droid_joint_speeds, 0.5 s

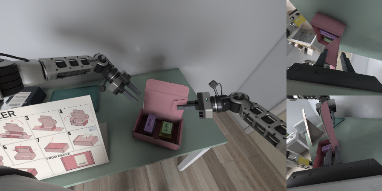R joints 37 36 -54 73 -57 61 -80, 463 -73 135, -2 93 -36, 98 -6 -19, 6. L joints 67 42 -91 72 -45 62 -81, 466 122 146, -17 -76 -62, 98 -6 -20, 42. Torso joints 481. Base. Head 12 50. Camera 115 16 590, 63 13 -77, 21 -98 0

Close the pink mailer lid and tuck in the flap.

[0.00, 0.00, 0.00, 0.01, 0.00, 0.00, 0.01, 1.00, 0.38, -0.15, -0.11, -0.24, -0.03, 0.21, 0.17, 0.54, -0.002, 0.000, 0.000, 0.000, 0.00, 0.00]
